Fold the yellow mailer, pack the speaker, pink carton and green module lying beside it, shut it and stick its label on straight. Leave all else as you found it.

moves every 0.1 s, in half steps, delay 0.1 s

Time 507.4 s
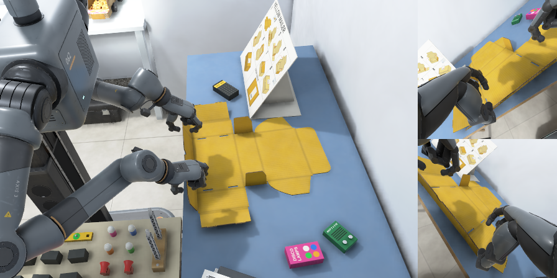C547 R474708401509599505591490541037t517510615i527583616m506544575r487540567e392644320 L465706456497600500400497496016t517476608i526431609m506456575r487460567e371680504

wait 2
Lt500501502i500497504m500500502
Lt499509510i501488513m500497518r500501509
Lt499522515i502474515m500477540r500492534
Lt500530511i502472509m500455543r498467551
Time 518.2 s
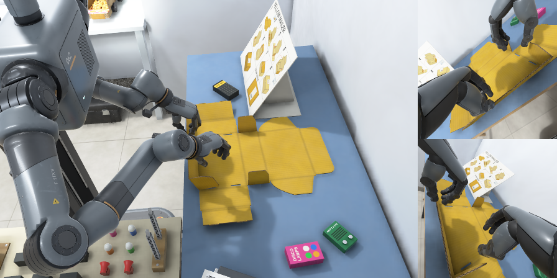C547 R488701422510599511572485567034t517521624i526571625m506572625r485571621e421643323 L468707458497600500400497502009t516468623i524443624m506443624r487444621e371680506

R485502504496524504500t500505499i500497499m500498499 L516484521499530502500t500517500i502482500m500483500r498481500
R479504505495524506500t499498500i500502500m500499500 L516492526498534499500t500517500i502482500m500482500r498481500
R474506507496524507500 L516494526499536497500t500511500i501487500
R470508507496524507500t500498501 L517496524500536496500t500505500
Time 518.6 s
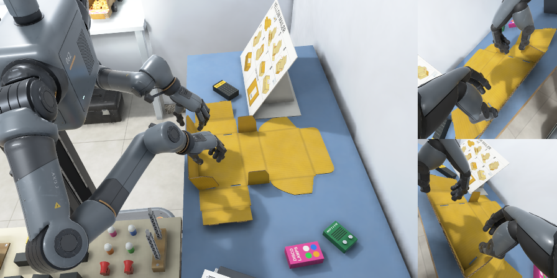C547 R483702423507600506586491551029t517525623i526569624m506570624r485570621e417652327 L471704463496600501404496529055t516490623i527418625m506418625r484418621e378679516

R468510506496524507500e490530520 L517494524500538496500
R468508506496524507500 L516494526499536497500m500499500r500499500
R468508506496524509500 L513496527497534496500
R470508507494524508500 L509498527497532496500
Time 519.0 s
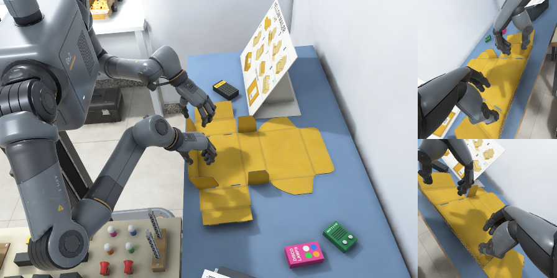C547 R476704424501600502594498534030t517523624i526569624m506570624r485570621e414658332 L475703469499600501416499555058t516491623i527416625m506416625r484416621e382675528

R469508509495524506500 L493504528496522494500
R468508506496524507500 L471512530495510493500
R479506503497516505500 L444522532492496489500
L428528531490486488500
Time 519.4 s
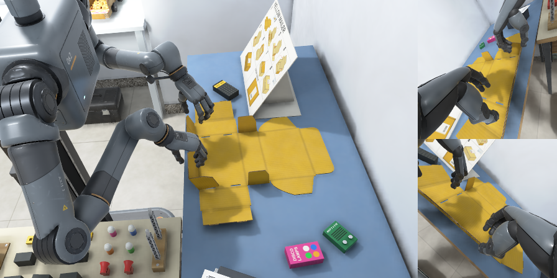C547 R470706425497600500598503518030t517524624i526569624m506570624r485570621e412665337 L469705475505600496422506562058t516491623i527416625m506416625r484416621e371669534

R497500501 L446520522493488492500
hold
hold
hold
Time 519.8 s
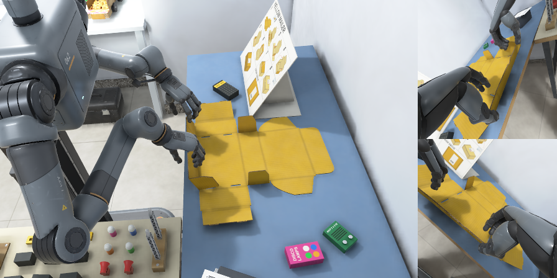C547 R469706425497600499598503518030t517524624i526569624m506570624r485570621e412665338 L462707478509599494419511558058t516491623i527416625m506416625r484416621e359665533

hold
hold
L496500498
R498500499 L496502498
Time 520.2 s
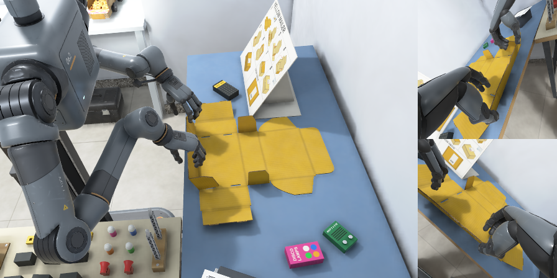C547 R470706425497600499598503518030t517524624i526569624m506570624r485570621e412665338 L463708478509599494419511558058t516491623i527416625m506416625r484416621e359665533

hold
hold
hold
R500524504502504487500t500503499i500499500m500498500r500497500
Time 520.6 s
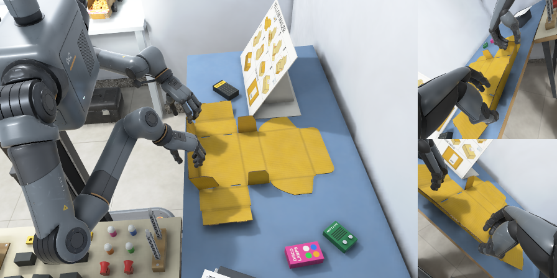C547 R469706425497600499598503518030t517524624i526569624m506570624r485570621e412665337 L462708478508599494419510558058t516491623i527416625m506416625r484416621e359665532

R502548510504508475500t500504499i500500501m500499500
R504554509505508471500t501512497i500495499m500498499
R506550505505506473500t500499500i500501500m500500501e477506506
R503532504502502483500t500507499i500495499m500497500
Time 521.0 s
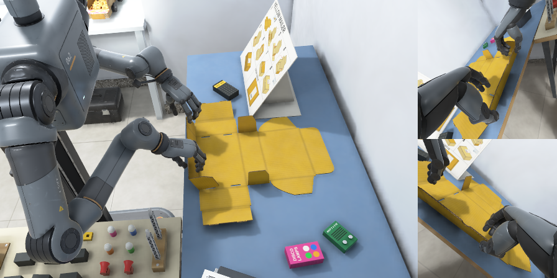C547 R471716427516599502598484512020t517531622i525567624m506568624r486568621e405667339 L462708478508599494419511558058t516491623i527416625m506416625r484416621e359665532

R501510503501500494500t499495502i500500501m500499501
Rt500503500i500498500m500498499
Rt501510498i500494499m500496499r501494500
Rt500503500i500496500m500495500r500495500
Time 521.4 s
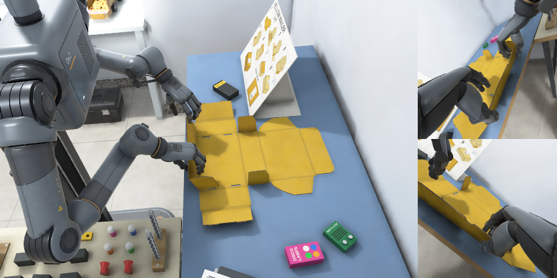C547 R471718427519598502597481512019t517531623i525566624m506566624r486567621e405667339 L462708478508599494419510558058t516491623i527416625m506416625r484416621e359665532

Rt500500501i500497501r500495500
Rt499494502i500498501m500496501r500495500
Rt500495501i500495500m500495500r500495500
Ri499494500m500495500r501494500
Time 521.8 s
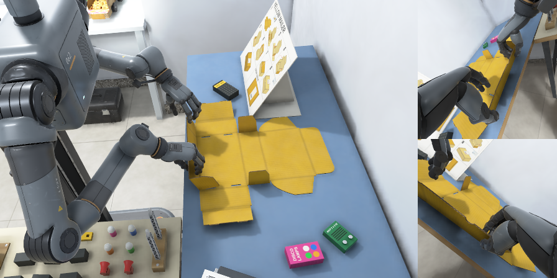C547 R471718427519598502597481512013t517531624i525560625m506560625r486559621e405667339 L462708478508599494419510558058t516491623i527416625m506416625r484416621e359665532

Ri499494500m500494500r501494500
Ri499494500m500495500r501494500
Rm500495500
Rt501512497i500494497m500498498
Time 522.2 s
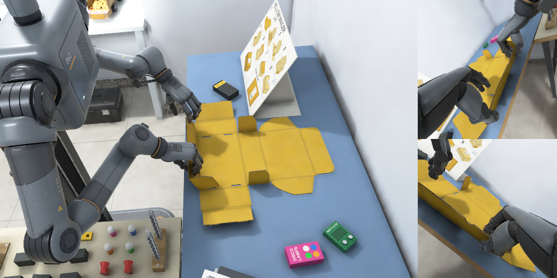C547 R471718427519598502597481512008t517529624i524553625m506553625r487552621e405667339 L462708478508599494419510558058t516491623i527416625m506416625r484416621e359665532

Rt502522493i499489495m500495497
Rt503528489i499486493m500494496r500496500
Ri499485493
Rt503522491m500494497r500495498
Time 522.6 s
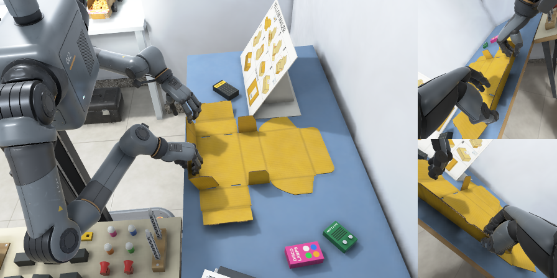C547 R471718427519598502597481512000t517537622i524551624m506551623r487550622e405667339 L462708478508599494419510558058t516491623i527416625m506416625r484416621e359665532

Rr500494497
hold
Rt503523491
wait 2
R501500498
R503502499
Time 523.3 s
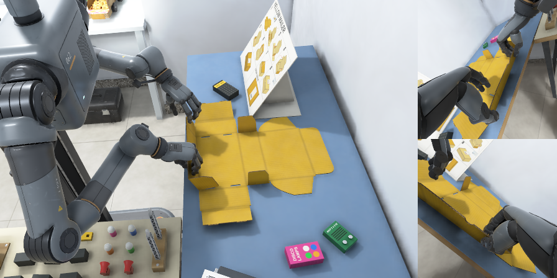C547 R471718427519598502597481513000t517537623i524551624m506551623r487549621e405667339 L462708478508599494419510558058t516491623i527416625m506416625r484416621e359665532

hold
hold
R500508500 L515524505500502500500
R500512500 L529548510500504500500
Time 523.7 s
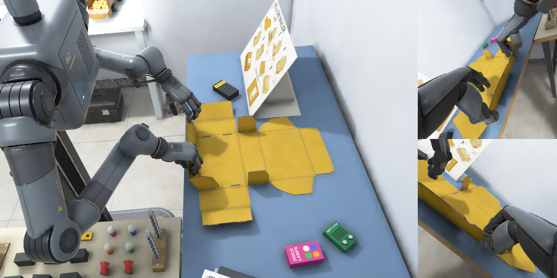C547 R472718427519598502597481512000t517537623i524551624m506551623r487549621e405667339 L463710478508599494419510558058t516491623i527416625m506416625r484416621e360665533

L530554511500504500500
R503512499 L530546508
L543518508500504500500
R502512501 L560490505500510500500
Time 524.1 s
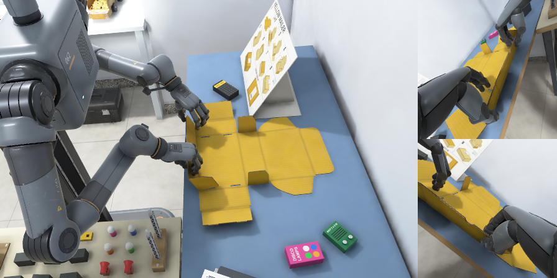C547 R471718427519598502597480513000t517536623i524551624m506551623r487549621e405667339 L471718480508599494421510561058t516491623i527416625m506416625r484416621e368668534

L563480491497518496500e572508521
R503510499 L556478472494524495500
L543480450494530495500
L529484434494536495500t501498500
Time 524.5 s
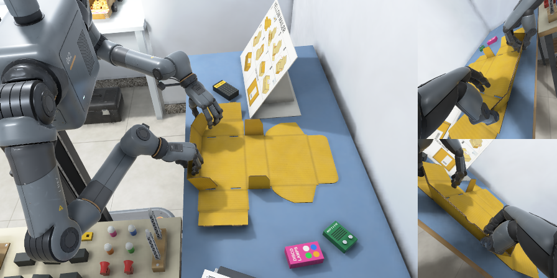C547 R472718428520598502597480512000t518536623i524552624m506550623r487547620e405668340 L483714475510599489433515573060t516493623i527416625m506416625r484416621e385669539

L510490427492536494500
L494498428492534494500t501497500
L478504437491532496500t502497501
L467506450491528496500t502496501
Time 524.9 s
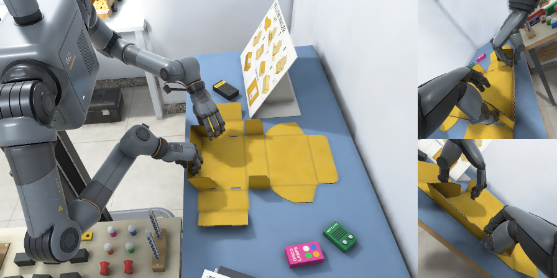C547 R472718427520598502597480512000t518536623i524552624m506550623r487547620e405668340 L482713460510598481456521587059t516492623i527416625m506416625r484416621e395668540

Ri499484492m500496498r500498499 L463508461495522497500
L470506476497516501500
L496486503501502503500
L521464526505486503500
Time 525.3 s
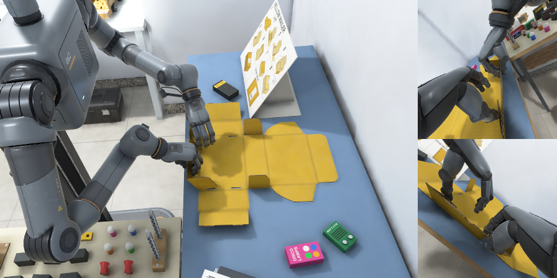C547 R472718427520598502597480512000t518536623i524551624m506550623r487547620e405668340 L477714454508597478466524591056t517489624i527416625m506416625r484416621e396668540

L526450538504478502500t501500499e487496504
L518448536501478503500t500501499
L509466522502486501500
Lt499502500
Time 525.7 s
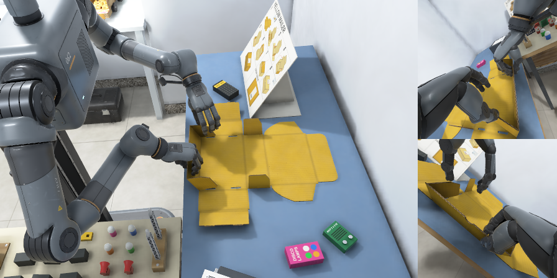C547 R472718427520598502597480512000t518536623i524551624m506550623r487548621e405667340 L481703462510598482453521586057t518489623i527416625m506416625r484416621e394666542

L502500501
L503500499
hold
hold
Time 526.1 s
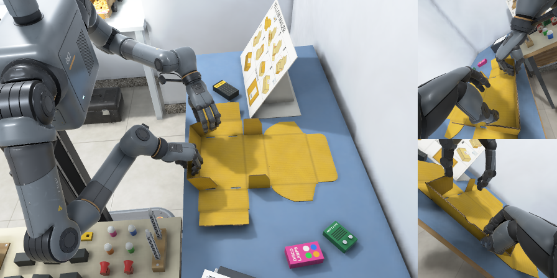C547 R472718427520598502597480512000t518536623i524551624m506550623r487547621e405667340 L481703462510598482453521586058t517490623i527416625m506416625r484416621e394666542

L503500499
L505500498
hold
hold
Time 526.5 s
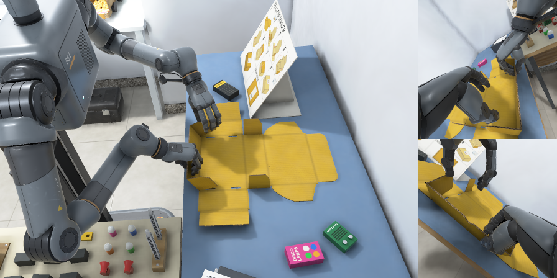C547 R472718427520598502597480512000t518536623i524551624m506550623r487547621e405667340 L482703462510598482453521586058t517490623i527416625m506416625r484416621e394666542

hold
R487508498 L512496504504492504500t500495500i500505500m500505500r500505500
R475508496 L521490506510486507500t500489500i499511500m500511500r501511500
R470508498 L523490507510496507500t500488500i499512500m500512500r501512500
R470508498 L520494510508510506500t500493500i499507500m500507500r501506500
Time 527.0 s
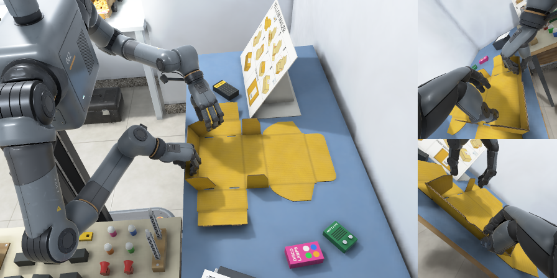C547 R469718427520598502597480512000t518536623i524552624m506551623r487548621e403667339 L484702463508599486448516584048t517486624i526421625m506421625r485421621e396667541

R478506500 L519496516506522505500t500494499i500503499m500501499r500505500
L517498520504530506500t500501500i500502500m500502500r500502500
R497506501501500503500 L516500521502532505500t500497500i500503500m500503500r500503500
L517500520502534505500t500495499i500503500m500502500r500501500
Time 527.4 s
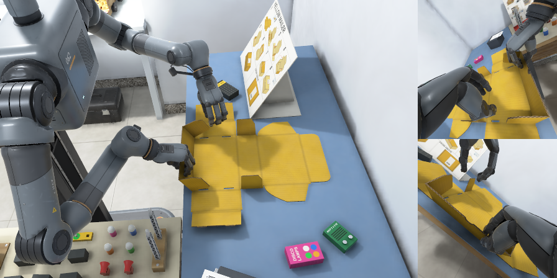C547 R465718427520598502597480512000t518536623i524552624m506551623r487548621e401667338 L488701467501599490463510592033t517478623i526429624m506429624r485430621e409662544

L525500517503534508500t501482496i499509498m500505499
L537504516503532513500t500499500i500501500m500501500
L555508512504526518500t500495499i500504499m500503499
L570512508505522521500t499508502i500496501m500499501
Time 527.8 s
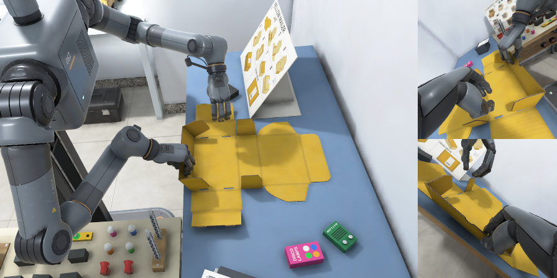C547 R465718427520598502597480512000t518536623i524552624m506551623r487548621e401667338 L494702471491599492486506599019t517469622i525435624m506432624r485431621e424657541

L580514505507518521500
L585516505509516522500m500498501
L565512504507510517500
Li500499500
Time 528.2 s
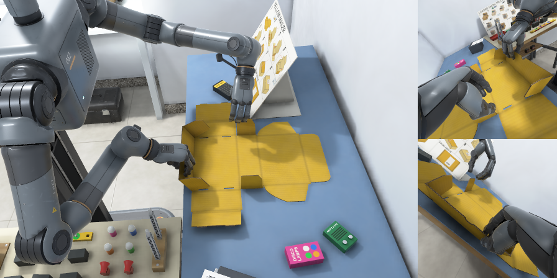C547 R466718427520598502597480512000t518536623i524551624m506551623r487548621e400667338 L511704472474597499499501600027t516475623i525432625m506431625r485431621e446651526

L503502504
hold
hold
hold
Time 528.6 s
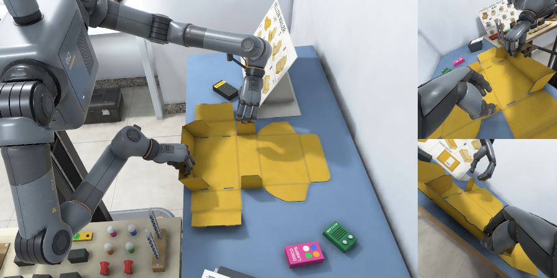C547 R465718427520598502597480512000t518536623i524551624m506551623r487548621e401667338 L512705473473596500499500600028t516475623i526431625m506431625r485431621e446650526

hold
L500502500
L499502502
Rt501523490r500498499
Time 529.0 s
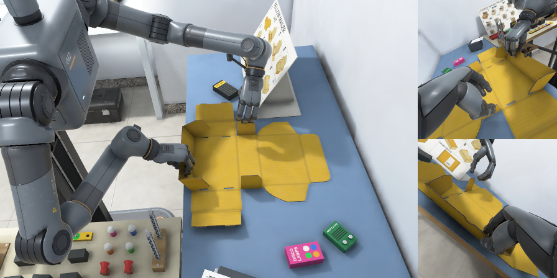C547 R465718427520598503597480512000t518536623i524551624m506551623r487548621e401667338 L513705473473596500499500600028t516475623i526431625m506431625r485431621e446651526

hold
hold
L503520499
L503542499
L503550499
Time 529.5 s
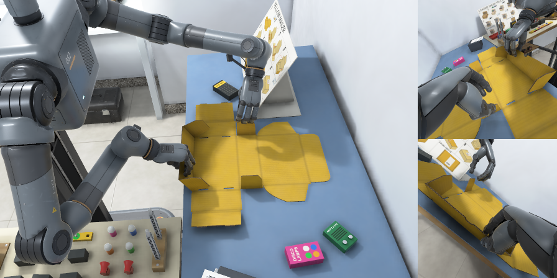C547 R465718427520598502597480512000t517536623i524552624m506551623r487548621e401667339 L513708473473596500499500600028t516475623i526431625m506431625r485431621e446652524

L503544499
L501526498
L501508498500500500500
L500500500
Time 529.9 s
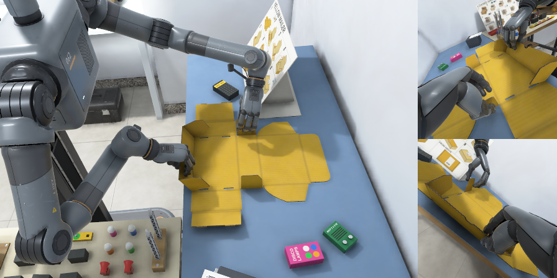C547 R465718427520598502597480512000t517536623i524552624m506551623r487548621e401667339 L513716473473596500499500600028t516475623i526431625m506431625r485431621e447653522

Lt500497500i500502500m500503500r500503500
Lt500495500i500504500m500506500r500505500
Li500504500
Lt500496500i500504500m500506500r500505500
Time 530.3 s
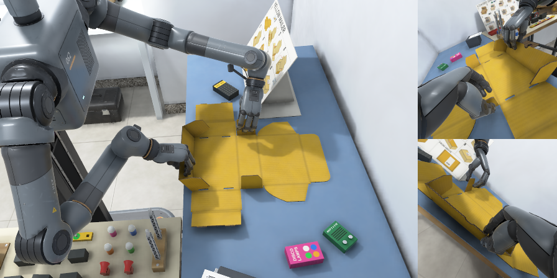C547 R465718427520598502597480512000t517536623i524552624m506551623r487548621e401667339 L513715473473596500499500600021t516472623i525434625m506435625r486434621e447653522

Lt500497500i500504500m500506500r500505500
Lt500496500i500504500m500506500r500505500
Lt500496500i500505500m500506499r500505500
Lt500496500i500505500m500506499r500505500
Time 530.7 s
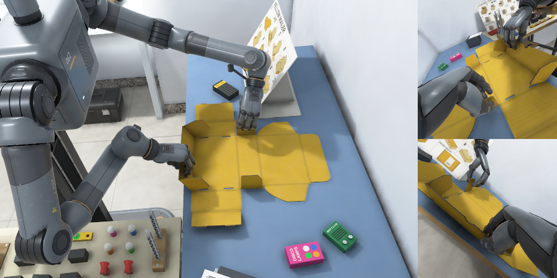C547 R465718427520598502597480512000t517536623i524552624m506551623r487548621e401667339 L513715473473596500499500600011t516468623i525439625m506442625r486440621e447653522

Lt500496500i500505500m500505500r500505500
Lt500496500i500505500m500504500r500505500
Li500505500r500505500
Lt500499500i500503500m500501500r500504500
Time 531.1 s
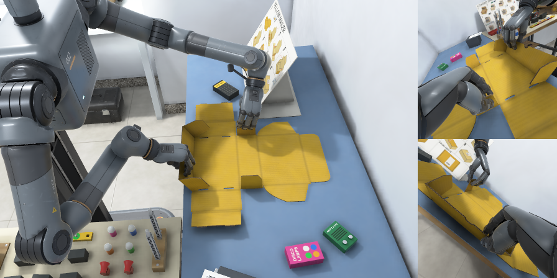C547 R465718427520598502597480512000t517536623i524552624m506551623r487548621e401667339 L513715473473596500499500600002t516464624i524445625m506447625r487446621e447653522

Lt501491497i500504498m500503498r500505500
Lt502482493i499507496m500505497r500503499
Lt503476490i499510495m500507496r500505498
Lt503478491r500506497
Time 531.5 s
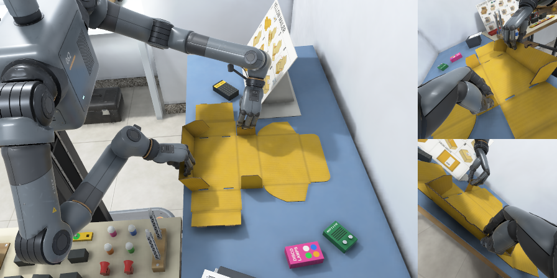C547 R465718427520598503597480512000t517536623i524552624m506551623r487548621e401667339 L513715473473596500499500600000t516462623i524448624m506448624r487448622e447653522

Lm500508497r500505498
hold
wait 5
R498510499 L490496502500498487500
R498512499 L479494501499498470500
